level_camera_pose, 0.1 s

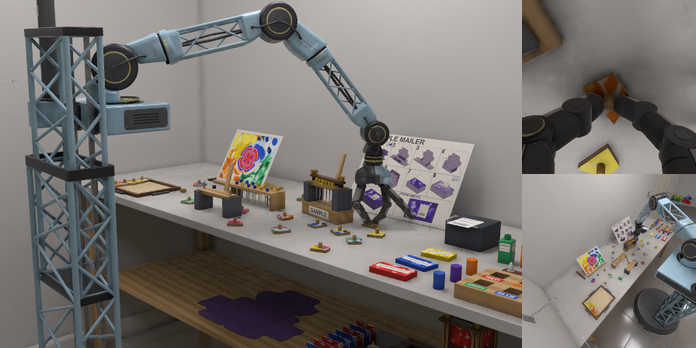R 360 550 2096, 0 100 0, 100 0 6, 8, tips 0 -17 176, 30 124 157, 0 14 179, -30 124 158. Camera 583, 0 19 98, 100 0 0
R590637774500600500600500506008t500500500i500500500m500500500r500500500

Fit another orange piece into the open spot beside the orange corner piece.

R590638774500600500600500506000t500507496i500493506m500487494r500493506
